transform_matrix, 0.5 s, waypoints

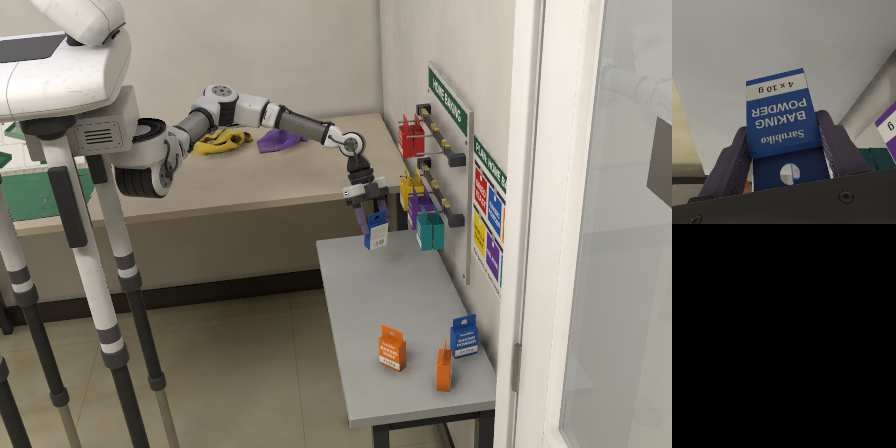R 776 120 159, 16 -43 -89, 92 39 -2, 55. Base. Camera 505 -1521 1093, 9 87 -48, 99 -14 -7
matrix: -0.356 0.921 0.159 0.776 0.817 0.389 -0.426 0.120 -0.454 -0.022 -0.891 0.159; gripper: 0.055
base: 0.000 0.000 0.000

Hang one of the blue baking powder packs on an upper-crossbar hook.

matrix: -0.782 0.470 0.408 0.820 0.432 0.882 -0.188 0.134 -0.448 0.030 -0.893 0.279; gripper: 0.052
